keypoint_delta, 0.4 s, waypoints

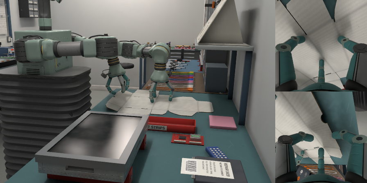R -78 365 1460, 26 96 -6, -31 14 94, 50, tips 0 -30 133, 35 19 137, -25 15 133. L 115 387 1431, -1 100 0, 98 1 -19, 98, tips 0 58 147, 49 -28 146, -50 -27 146. Base. Camera 404, 0 24 97, 100 -1 0

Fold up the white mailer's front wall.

R512462498504499519520494477t500500500i470483481m500500500 L499523500502501498493500501t500500500i498494501m498493501 B500500500
